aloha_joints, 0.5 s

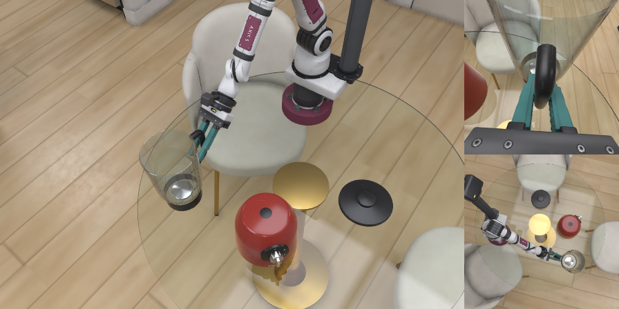R joints 12 17 133 152 24 9, 460 -68 180, 76 -3 -65, -5 -100 -1, 18. Camera 864 451 1030, -43 -41 -80, -62 78 -7
[0.217, 0.302, 2.324, 2.646, 0.421, 0.153, 0.22]

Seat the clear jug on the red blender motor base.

[0.265, 0.193, 2.289, 2.070, 0.385, 0.624, 0.00]
